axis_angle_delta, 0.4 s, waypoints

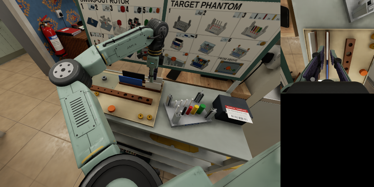R 645 -280 960, 0 0 -100, -76 65 0, 18. Base. Head -23 47. Camera 229 -31 1347, 63 -27 -73, -39 -92 0

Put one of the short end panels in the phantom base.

position: 0.0 0.0 -2.7
base: 0.0 0.0 0.1
